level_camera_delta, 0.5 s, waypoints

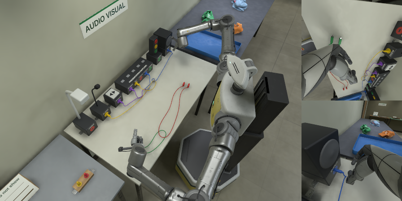R 215 1113 1440, -39 88 27, 56 0 83, 11, tips 17 32 122, 18 70 123, 7 48 75, -11 44 67. L -90 1048 567, -6 8 100, -1 -100 8, 11, tips 17 -31 122, 18 -71 123, 7 -47 80, -11 -44 71. Base. Camera 1206, 0 79 61, 100 0 0

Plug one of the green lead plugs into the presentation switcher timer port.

R516487489500500500501t500500500i500500500m500499504r500500504 L499500500500500500501t500500500i500501500m500500500r500500500 B500500500
